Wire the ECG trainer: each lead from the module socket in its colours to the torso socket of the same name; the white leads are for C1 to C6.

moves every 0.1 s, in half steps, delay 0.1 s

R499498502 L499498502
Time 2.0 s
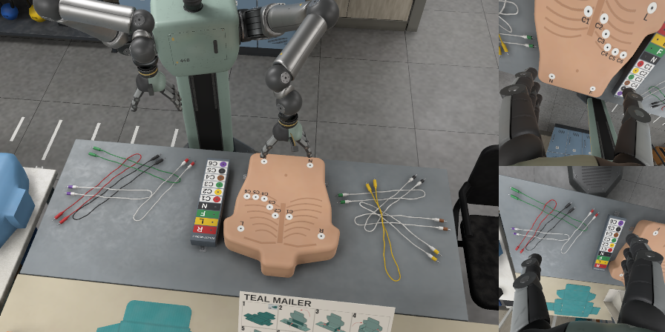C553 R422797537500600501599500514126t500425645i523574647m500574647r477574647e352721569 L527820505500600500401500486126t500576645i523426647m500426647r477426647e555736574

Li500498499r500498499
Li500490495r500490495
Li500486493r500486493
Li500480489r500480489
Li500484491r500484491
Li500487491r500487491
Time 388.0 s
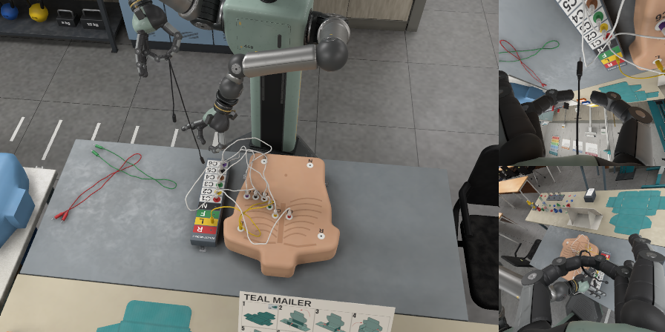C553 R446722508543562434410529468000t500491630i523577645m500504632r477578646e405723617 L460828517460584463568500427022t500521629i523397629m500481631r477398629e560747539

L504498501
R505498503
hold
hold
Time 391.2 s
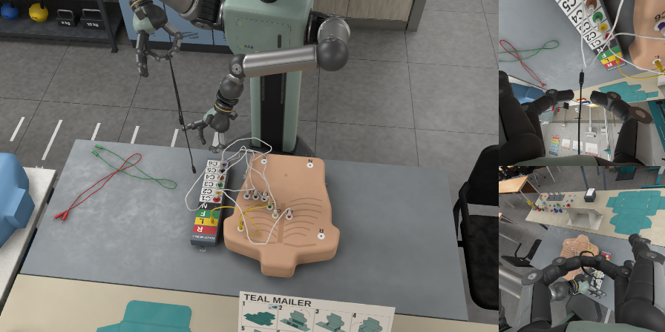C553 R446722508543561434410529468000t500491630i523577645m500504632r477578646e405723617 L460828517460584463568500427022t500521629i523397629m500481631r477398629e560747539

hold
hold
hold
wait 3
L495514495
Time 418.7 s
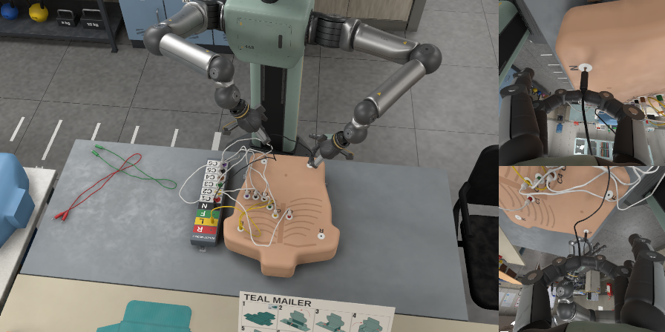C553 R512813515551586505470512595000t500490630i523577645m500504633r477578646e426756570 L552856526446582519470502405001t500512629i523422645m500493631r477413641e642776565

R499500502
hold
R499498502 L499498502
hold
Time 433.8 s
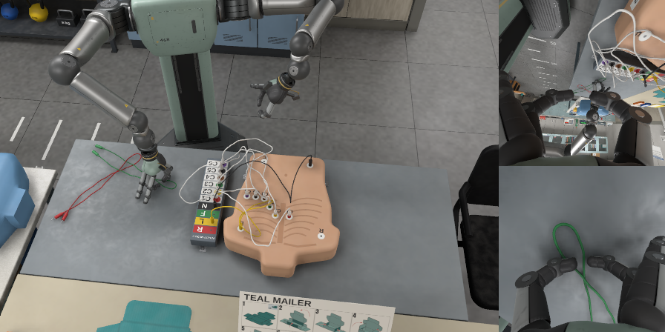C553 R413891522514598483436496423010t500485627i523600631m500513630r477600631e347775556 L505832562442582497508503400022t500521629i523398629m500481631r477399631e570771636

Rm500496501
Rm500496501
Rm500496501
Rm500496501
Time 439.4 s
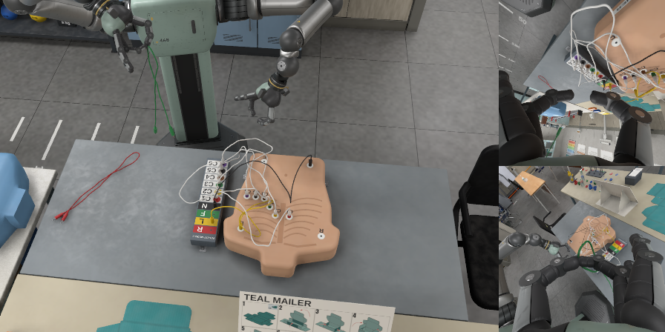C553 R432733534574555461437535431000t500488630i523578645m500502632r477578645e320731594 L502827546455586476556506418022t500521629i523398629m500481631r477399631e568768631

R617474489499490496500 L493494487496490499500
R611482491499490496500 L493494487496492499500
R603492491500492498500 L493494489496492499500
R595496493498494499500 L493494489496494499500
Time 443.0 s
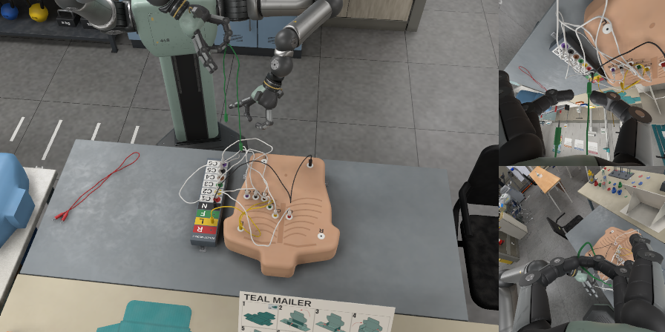C553 R484729529578554468445537425000t500488630i523578645m500502632r477578645e363721582 L500825539459584464566500425022t500521629i523398629m500481631r477399631e568768629

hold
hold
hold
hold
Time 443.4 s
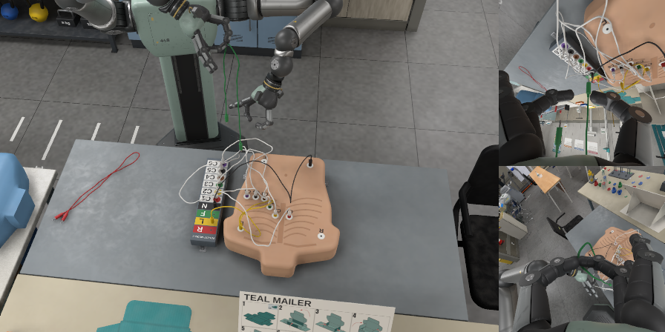C553 R484729529578554468445537425000t500488630i523578645m500502632r477578645e363721582 L500825539459584464566500425022t500521629i523398629m500481631r477399631e568768629

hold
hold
L498498499
L491498482500500498500
L485498465e483482463
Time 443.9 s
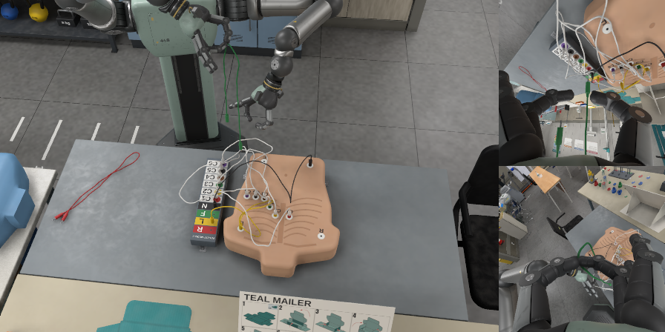C553 R484729529578554468445537425000t500488630i523578645m500502632r477578645e363721582 L500825538459584464566500425022t500521629i523398629m500481631r477399631e567767628

L477500458e479480458
L472498464
L475498475
L483498488
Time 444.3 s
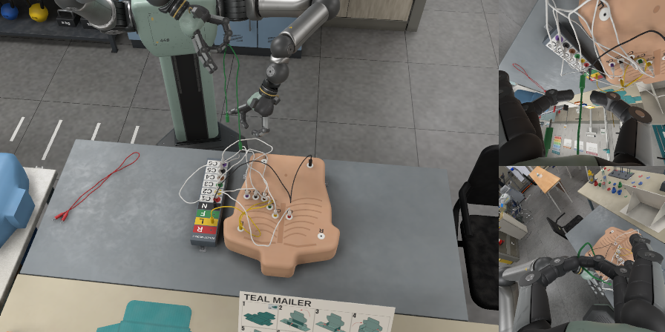C553 R484729529578554468445537425000t500488630i523578645m500502632r477578645e363721582 L495825529459584465566500425022t500521629i523398629m500481631r477399631e563764620

L491498496
hold
hold
hold
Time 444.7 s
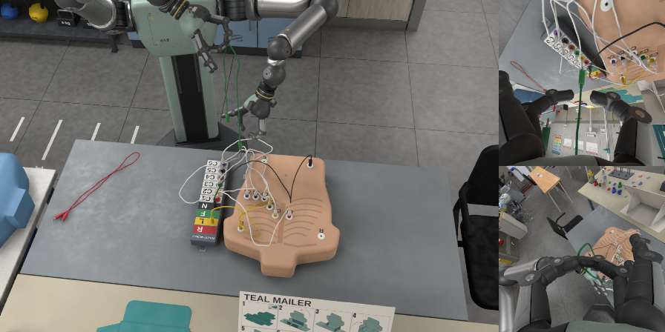C553 R484729529578554468445537425000t500488630i523578645m500502632r477578645e363721582 L494825528459584464566500425022t500521629i523398629m500481631r477399631e562764619

L489512497
L480526493
L474526486498498500500
L473518484
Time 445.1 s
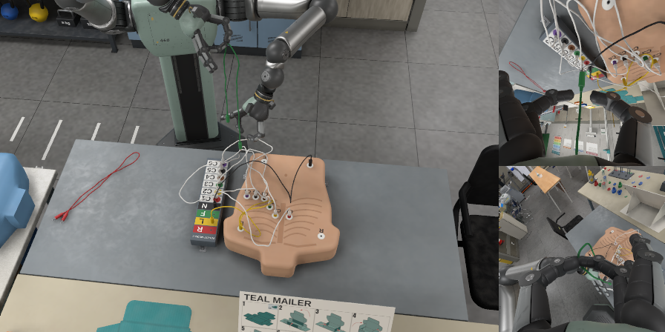C553 R484729529578554468445537425000t500488630i523578645m500502632r477578645e363721582 L491829527459584464566500425022t500521629i523398629m500481631r477399631e561765615

L479510489
L486504493t500498500m500502500r500498498
L493500498t500495500m500505500
hold
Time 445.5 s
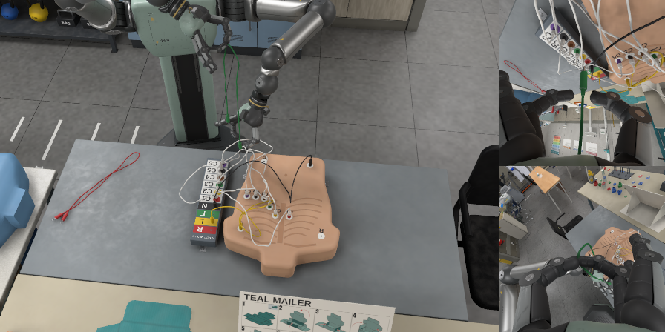C553 R484729529578554468445537425000t500488630i523578645m500502632r477578645e363721582 L488831524459584463567500425021t500520629i523398629m500482631r477399631e559765613

Lt500496500m500505500
Lt500497500m500505500
Lt500497500m500505500
Lt500497500m500505500
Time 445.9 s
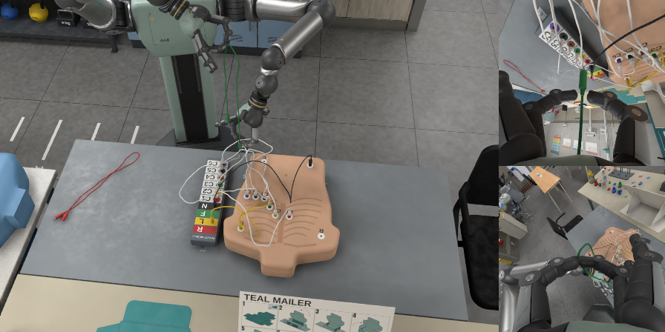C553 R484729529578554468445537425000t500488630i523578645m500502632r477578645e363721582 L488831524459584463567500425010t500516629i523398629m500488631r477400631e559765613

Lt500496500m500505500
Lt500496500m500505500
Lt500496500m500505500
Lt500500499m500501499
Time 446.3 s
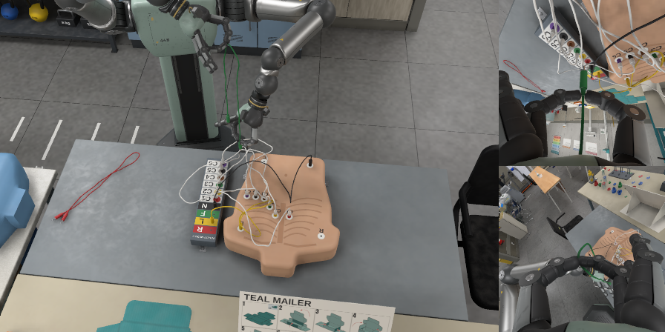C553 R484729529578554468445537425000t500488630i523578645m500502632r477578645e363721582 L488831524459584463567500425002t500513629i523398629m500493631r477400631e559765613

Lt500495497i500502502m500508495r500499499
Lt500490493i500506505m500516489r500502502
Lt500487491m500520485r500505504
Li500506505m500520486r500507505
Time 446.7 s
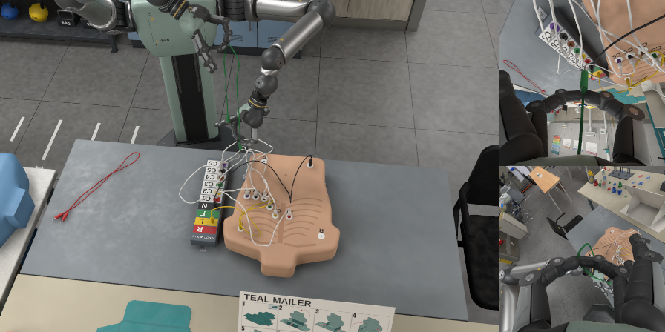C553 R484729529578554468445537425000t500488630i523578645m500502632r477578645e363721582 L488831524459584463567500425001t500512629i523402633m500493631r477402633e559765613

L500498502i500506505r500507505
R497504503 L518498506i500506505r500507505
R497510503 L538502513i500507505r500507504
R497522503 L558510518500498500500r500507504
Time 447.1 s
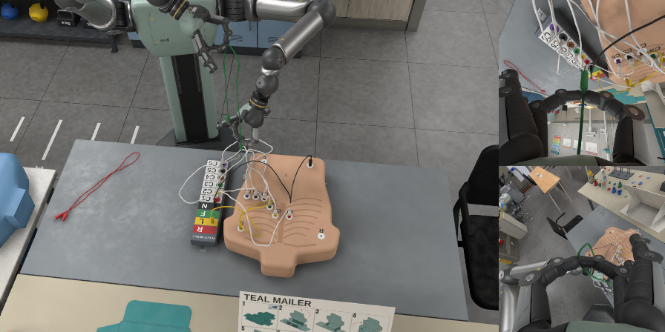C553 R484730529578554468445537425000t500488630i523578645m500502632r477578645e362722582 L491831525459584463567500425001t500512629i523407637m500493631r477409638e561767616

R497536505 L567520520502498501500e522514538
R497564503 L566542519502498501500i500503502r500506503e521520536
R496584501 L555560515500498502500i500504502r500506503
R496584499 L536570512
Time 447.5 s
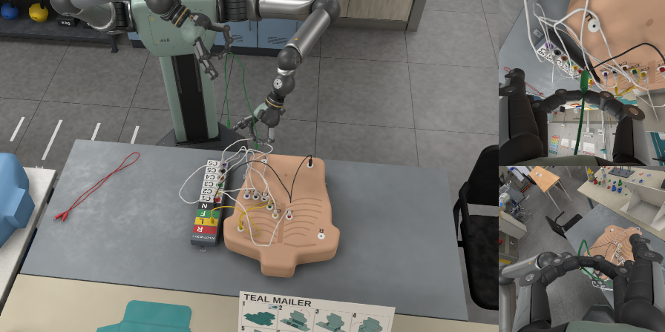C553 R484741529578554468445536425000t500488630i523578645m500502632r477578645e358727577 L505839529459584463568501426001t500512629i523412640m500493631r477416642e566772624

R496574501500498500500e487524481 L518564508500498500500r500505502
R497554503e490516486 L505550505t500487491i500504502
R497536505e497514486 L499532504
R497518503 L499514502i500504502
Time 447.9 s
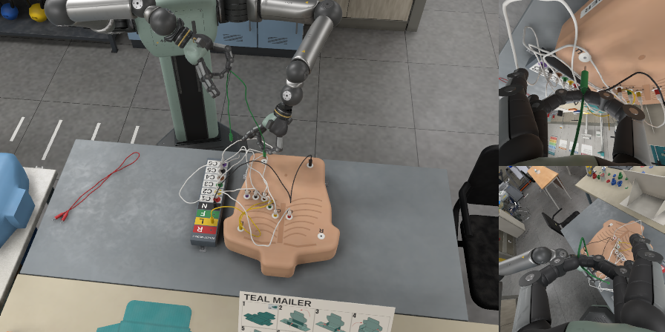C553 R484756529579553469445537425000t500488630i523578645m500502632r477578645e355731574 L509852529459583463568502427001t500512629i523416643m500493631r477422645e567776625

R497506503 L499504502
hold
Li500503501
hold
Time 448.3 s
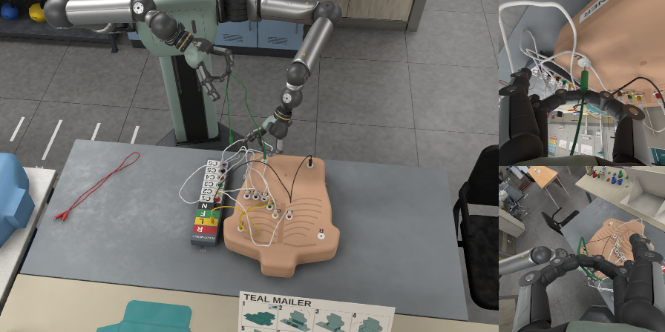C553 R484757529579554469445537425000t500488630i523578645m500502632r477578645e355732573 L509853530459583463568502427001t500512629i523419644m500493631r477422645e567776625

hold
hold
hold
R497500503 L497500503
R497506503 L495504503
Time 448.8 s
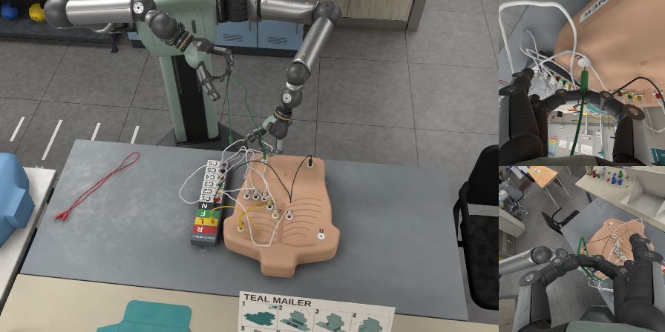C553 R484757529579554469445537425000t500488630i523578645m500502632r477578645e355732573 L509853530459583463568502427001t500512629i523422645m500493631r477422645e567776624

R496510501 L495506503
R496510501 L497506503
R497508503 L496506501
R497508505 L498504500
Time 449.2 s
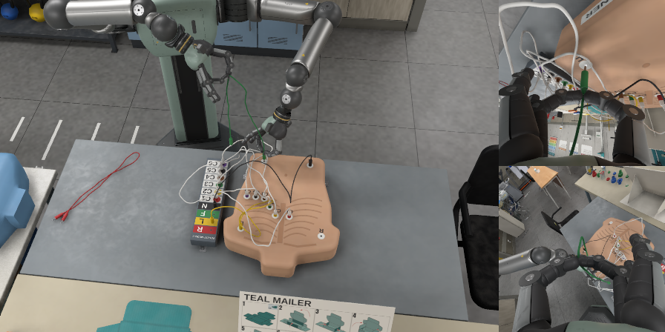C553 R483760529579554469445537425000t500488630i523578645m500502632r477578645e354733573 L508855530459583463568502427001t500512629i523422645m500493631r477422645e567777624

R497508503 L499504502
R499506502 L499506502
R499502502 L499506502
hold
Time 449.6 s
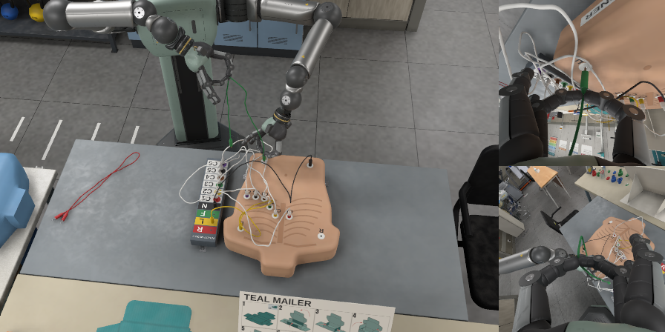C553 R484761529579554469445537425000t500488630i523578645m500502632r477578645e354733572 L508856530459583463568501427001t500512629i523422645m500493631r477422645e567777624

hold
hold
hold
hold
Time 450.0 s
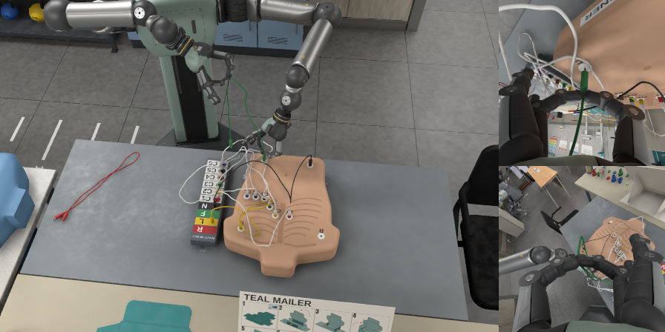C553 R484761529579554469445537425000t500488630i523578645m500502632r477578645e354733572 L508856530459583463568501427001t500512629i523422645m500493631r477422645e567777624

R496500501
hold
R498498500
hold
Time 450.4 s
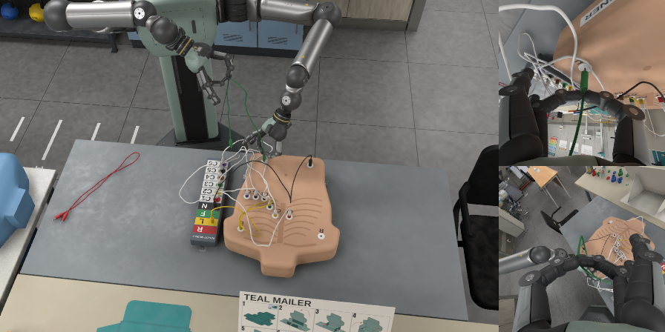C553 R484762529579554469445537425000t500488630i523578645m500502632r477578645e354733572 L508856530459583463568501427001t500512629i523422645m500493631r477422645e567777624

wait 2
Lt500484489m500524481r500499500
L499506502t500478482i500499499m500532469r500498499
L499510502t500476481i500499500m500534466r500499500
L499512502t500476480m500534465
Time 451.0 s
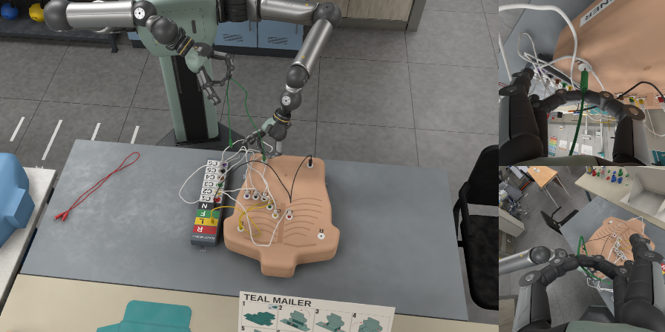C553 R484762529579554469445537425000t500488630i523578645m500502632r477578645e354733572 L509856530459583463568501427001t500512629i523422645m500493631r477421644e567778624

L497512503i500501500r500501501
L497516505m500535465
L499518504t500476480i500501500
L499520504
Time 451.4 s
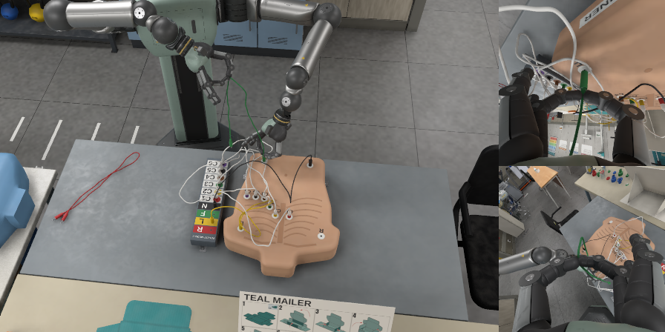C553 R484761529579553469445537425000t500488630i523578645m500502632r477578645e354733572 L508858530459583462568501427001t500511629i523423645m500493631r477422645e567778624

L499524504
L497522505
L497526505
L497530505
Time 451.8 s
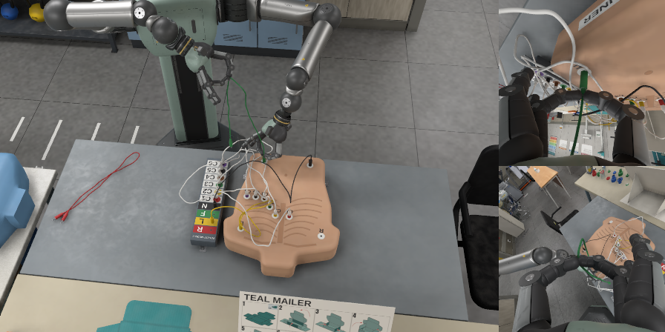C553 R484761529579553469445536425000t500488630i523578645m500502632r477578645e354733572 L509859529459583462569501427001t500511629i523422645m500493631r477422645e567779624

L497534505
L498538507
L498542507
L500500498500500500500
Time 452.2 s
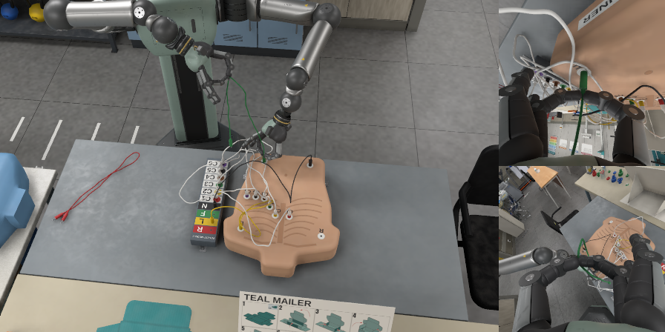C553 R483761530579553469445536425000t500488630i523578645m500502632r477578645e354734572 L509859529459582461569500427001t500511628i523422645m500492630r477422645e567779623

hold
hold
hold
hold
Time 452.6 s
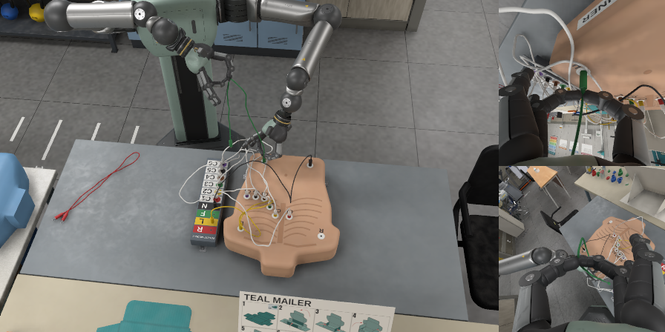C553 R484762529579554469445537425000t500488630i523578645m500502632r477578645e354734572 L509858529459583462568500427001t500511629i523422645m500493631r477422645e567779624

hold
L498498500
hold
hold
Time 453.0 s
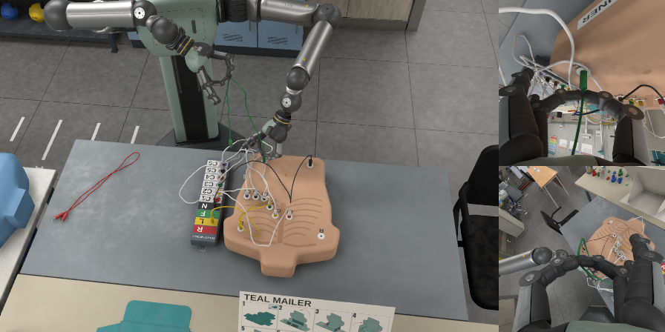C553 R484762529579554469445537425000t500488630i523578645m500502632r477578645e354733572 L509858529459583462569500427000t500511630i523422645m500493631r477422645e568779624

hold
hold
L499498502
hold
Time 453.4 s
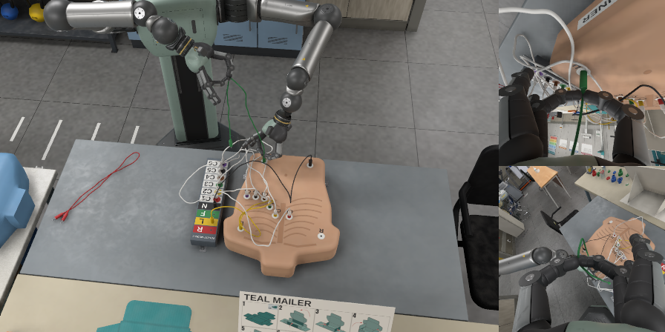C553 R484762529579554469445537425000t500488630i523578645m500502632r477578645e354733572 L509858529459583462569500427000t500511630i523422645m500493631r477422645e568779624

L498498500
Lt500476479m500536464
Lt500477480i500499500m500534466r500499499
Lt500485488i500491496m500524480r500491495
Lt500498496i500486492m500504494r500485491
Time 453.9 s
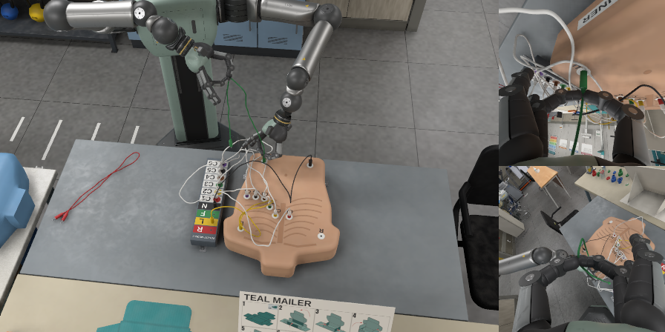C553 R484762529579554469445537425000t500488630i523578645m500502632r477578645e354733572 L509858529459583462568500427000t500511630i523420644m500493632r477421644e568779624

Lt500505499i500480487m500493499r500482489
Lt500506500i500484489m500491499r500484489
Lt500506500i500489492m500491500r500488491
Lt500503500i500494495m500495500
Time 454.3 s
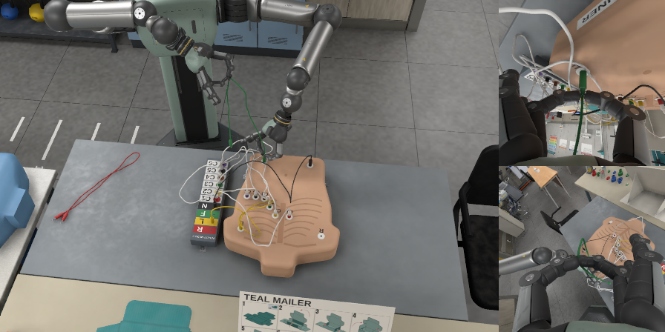C553 R484762529579554469445537425000t500488630i523578645m500502632r477578645e354733572 L509858529459583461569500427009t500515629i523401633m500487630r477403634e568779624

Lt500501500m500499500
L500492506t500502500m500499500
L504478517t500504500m500496500
L503460530500498500500
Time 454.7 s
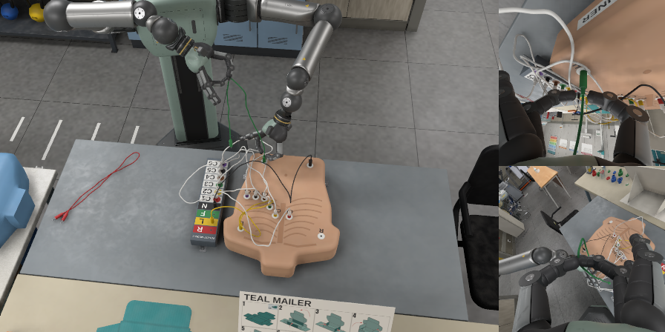C553 R484762529579554469445537425000t500488630i523578645m500502632r477578645e354733572 L509857530459583462568500427015t500517629i523398629m500484630r477398630e568779626

L490444542500494500500
L469432551502486500500
L443424553501474498500
L427424547501466498500
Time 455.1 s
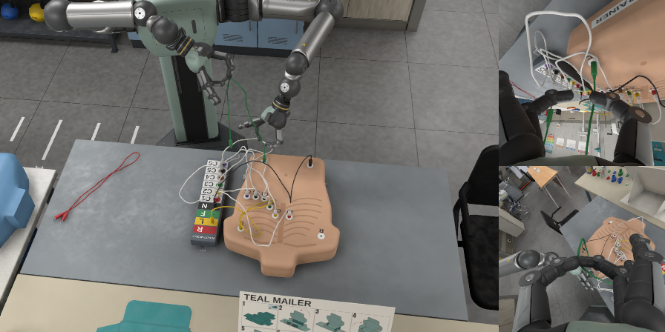C553 R484762529579554469445537425000t500488630i523578645m500502632r477578645e354733572 L506845539462583459574500433022t500520628i523397629m500481630r477398630e570776634

L422432536501466498500e484452469
L431446519504470499500
L443460502502478500500
L459474492502486500500
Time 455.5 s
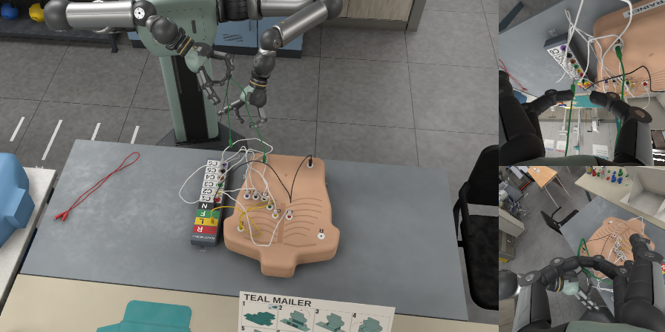C553 R483762529579553469445537425000t500488630i523578645m500502632r477578645e354733572 L491831545474584452588500453022t500520628i523397629m500480630r477398630e566766625

L480488495
hold
hold
hold
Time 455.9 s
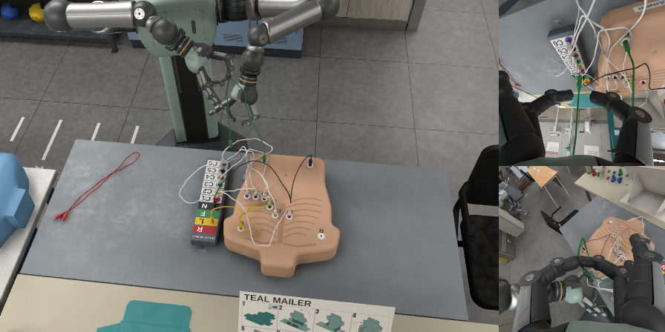C553 R484762529579554469445537425000t500488630i523578645m500502632r477578645e354733572 L487829544477584451590500456022t500520629i523397629m500480630r477398630e564764622

hold
L496500499
L487512491
L479524481
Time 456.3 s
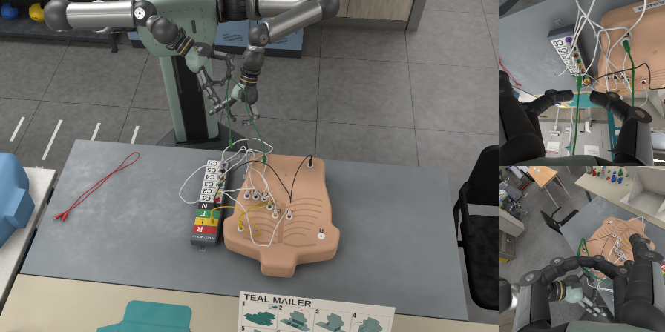C553 R484762529579554469445537425000t500488630i523578645m500502632r477578645e354733572 L487830544476584451590500456022t500520629i523397629m500480630r477398630e563764621

L474528469498500500500
L474524463
L477518465
L477512467
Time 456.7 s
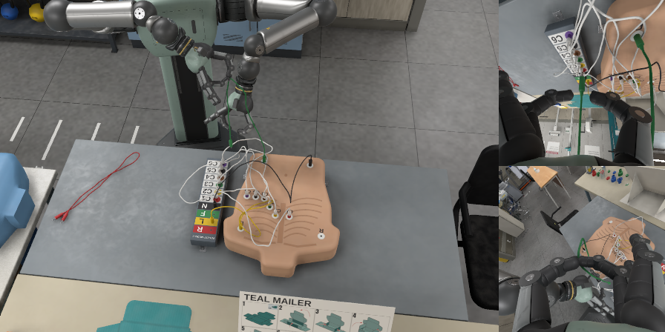C553 R484762529578554469445537425000t500488630i523578645m500502632r477578645e354733572 L481836535476584451590500456022t500520629i523397629m500480630r477398630e559765612

L484506475
L490502486t500497500m500501500
L495498495t500494500m500504500
hold
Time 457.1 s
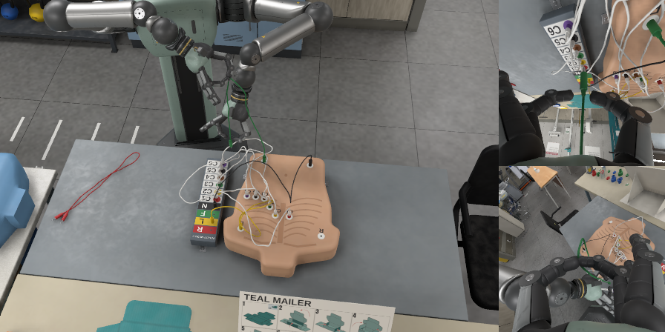C553 R484762529579554469445537425000t500488630i523578645m500502632r477578645e354733572 L479837531476584451590500456021t500520628i523397629m500481630r477398630e557766608

Lm500504500
Lt500497500m500504500
Lm500504500
Lt500497500m500504500
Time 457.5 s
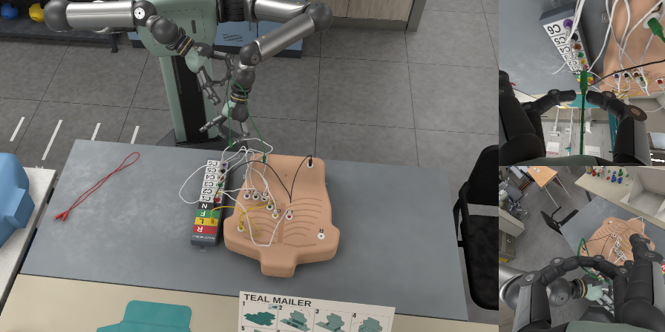C553 R484762529579554469445537425000t500488630i523578645m500502632r477578645e354733572 L479837531476584451590500456010t500514629i523397629m500486630r477398630e557766608

Lt500497500m500504500
Lt500496500m500504500
Lt500496500m500504500
Lt500496500m500504501
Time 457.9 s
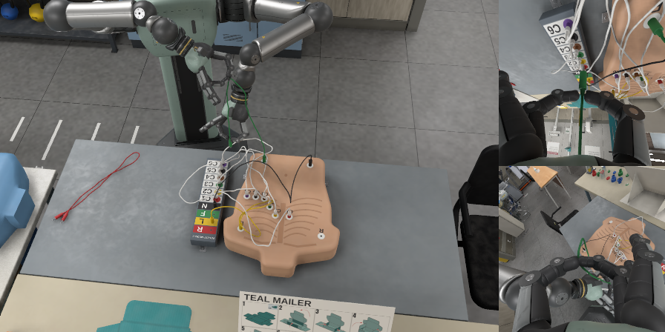C553 R484762529579554469445537425000t500488630i523578645m500502632r477578645e354733572 L479837531476584451590500456003t500511629i523397629m500490630r477398630e557766608

Lt500499500m500502500
Lt500496497i500502502m500507496r500502501
Lt500491493i500506505m500515490r500506505
Lt500487491m500520486r500506505
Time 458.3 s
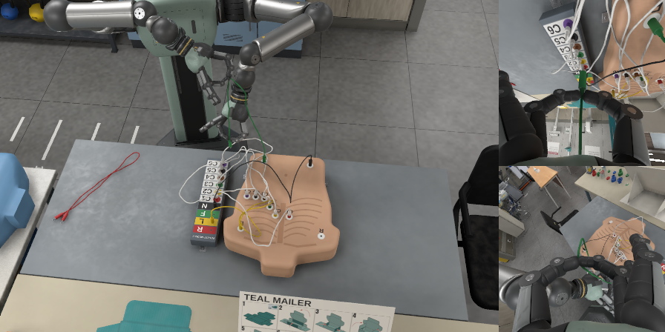C553 R484762529579554469445537425000t500488630i523578645m500502632r477578645e354733572 L479837531476584451590500456001t500510629i523399630m500491631r477400631e557766608

Li500506505r500506505
Li500506505r500506505
Li500506505r500507505
Li500507505r500507504
